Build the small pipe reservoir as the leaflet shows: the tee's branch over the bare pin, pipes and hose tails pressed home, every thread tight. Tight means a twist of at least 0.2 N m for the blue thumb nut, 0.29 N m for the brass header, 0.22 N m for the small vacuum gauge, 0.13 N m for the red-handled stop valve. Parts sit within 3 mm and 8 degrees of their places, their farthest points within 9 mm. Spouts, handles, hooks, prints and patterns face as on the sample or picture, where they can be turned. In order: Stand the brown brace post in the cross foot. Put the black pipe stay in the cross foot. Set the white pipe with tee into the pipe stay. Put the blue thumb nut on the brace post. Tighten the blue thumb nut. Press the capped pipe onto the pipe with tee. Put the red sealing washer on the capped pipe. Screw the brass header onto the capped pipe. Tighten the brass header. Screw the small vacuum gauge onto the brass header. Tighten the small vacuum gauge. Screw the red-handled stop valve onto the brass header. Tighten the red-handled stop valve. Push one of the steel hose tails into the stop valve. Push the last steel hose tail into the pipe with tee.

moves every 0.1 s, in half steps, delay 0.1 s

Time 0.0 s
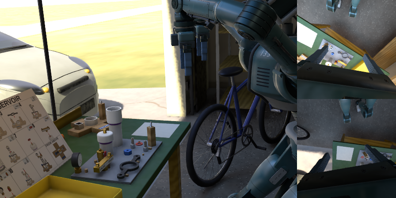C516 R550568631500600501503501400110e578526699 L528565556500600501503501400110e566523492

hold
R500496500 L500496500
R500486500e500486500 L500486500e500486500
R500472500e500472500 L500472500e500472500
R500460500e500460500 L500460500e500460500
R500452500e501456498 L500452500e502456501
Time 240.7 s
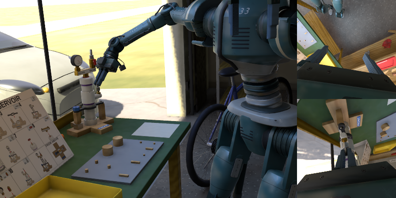C516 R436600674458575449577500436009e525526688 L559529472499600500548500412110e622505444

hold
hold
hold
R498514499
R498520499
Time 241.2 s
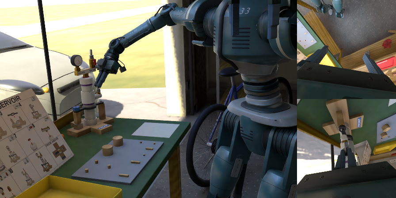C516 R436602674458575449577500436009e524527688 L559529472499600500548500412110e622505444

R499526497
R499532497
hold
hold
R498532496
hold
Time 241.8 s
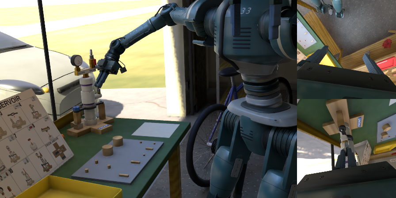C516 R436602674457574449577501436009e524527688 L560530471499600500548501412110e622505444

hold
R498536496
R498540496
R498544496
R498548496
R498548496504498493500
hold
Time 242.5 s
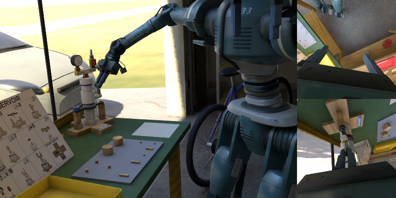C516 R436602674455573448577501436009e524527688 L560530471499600500548501412110e622505444

hold
R497534498
R498522496
R498514496
R498506496
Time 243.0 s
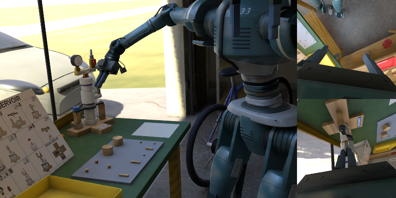C516 R436602674457574448577500436008e524527688 L559530471499600500548500412110e622505444

R497502498
R497500498
R497498498
R497494498
hold
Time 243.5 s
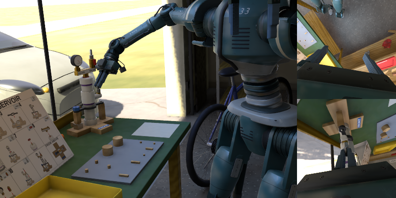C516 R436602674458575449577500437008e524527688 L559529472499600500548500412110e622505444

hold
R499496497
hold
hold
R500496500498500499514
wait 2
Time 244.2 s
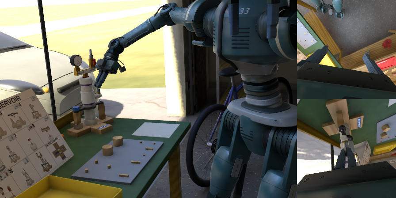C516 R436602674458575449577500437010e524526688 L559529472499600500548500412110e622505444

hold
R500492500
R500474500
R503452502
R505434508e526486507
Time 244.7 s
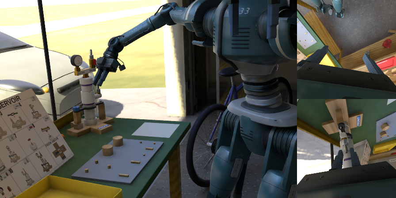C516 R436599674459575449577499437022e525526688 L559529472499600500548500412110e622505444

R512426522500500500523e531484508
R523430543e535488508
R535440560500500500540e533486507
R540450571e532490506
R549466569500498500524
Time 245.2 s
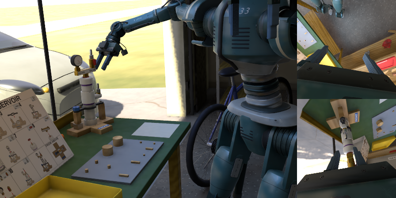C516 R440581682458575449577499436046e533522690 L559529472499600500548500412110e622505444

R554482556
R547494537500500500500
R534502522
R518504509
hold
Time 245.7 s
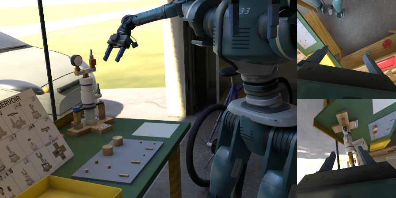C516 R452576695458575449577500436070e541519691 L559529472499600500548500412110e622505444

hold
hold
R500502500
hold
hold
hold
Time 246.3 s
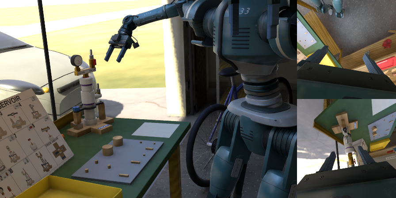C516 R453577695459575449577499437070e542519692 L559529472499600500548500412110e622505444

hold
hold
hold
hold
hold
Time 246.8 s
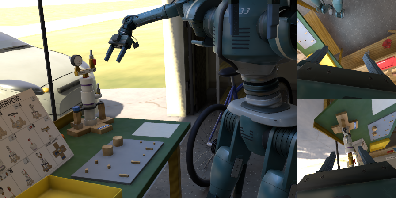C516 R453577695459575449577499437070e542519691 L559529472499600500548500412110e622505444

hold
hold
hold
hold
hold
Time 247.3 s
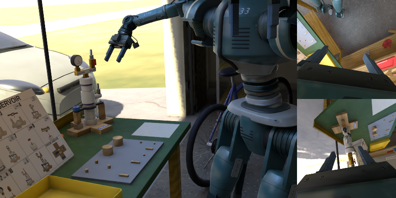C516 R453577695459575449577499437070e542519691 L559529472499600500548500412110e622505444

done
